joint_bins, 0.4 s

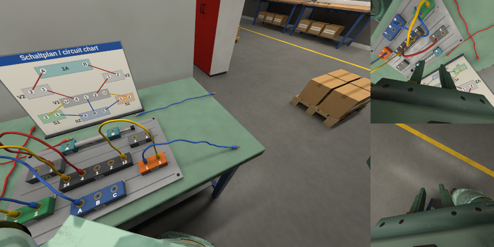R joints 118 78 -108 133 141 -144 -150, 328 -409 178, -7 -41 -91, -98 18 0, 34. L joints 75 115 -46 115 155 -125 36, 262 521 293, 11 -5 -99, 26 96 -2, 37. Torso joints 345. Base. Head 12 47. Camera 141 17 500, 66 14 -74, 21 -98 0

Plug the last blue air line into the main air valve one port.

128 128 128 128 128 128 128 78 128 128 128 128 128 128 128 85 128 138 140 88 128 128
